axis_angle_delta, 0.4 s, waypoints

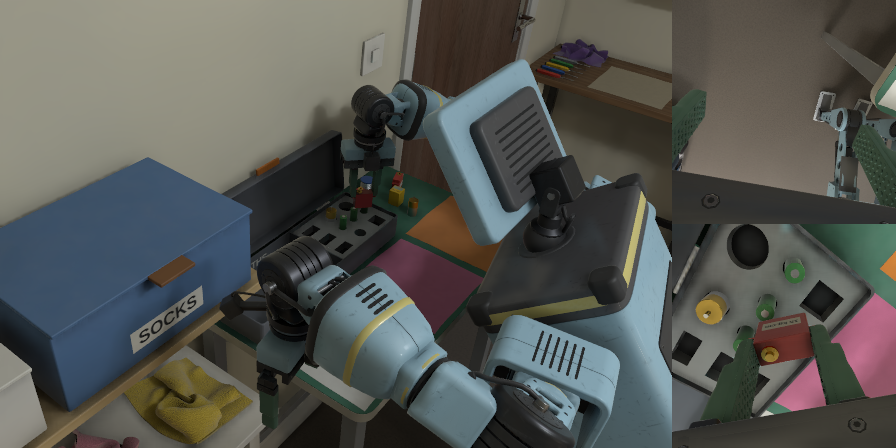R 576 -193 140, 1 0 -100, -78 -62 -1, 39. L 404 450 232, 0 0 -100, 0 -100 0, 110. Base. Camera 112 1002 966, 33 -74 -59, -90 -44 6

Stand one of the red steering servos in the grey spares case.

right position: 2.2 6.3 0.1; rotation: -0.01 0.00 1.00 25.7; gripper: 3.3
left position: 0.0 0.0 0.0
base: 0.0 0.0 0.0
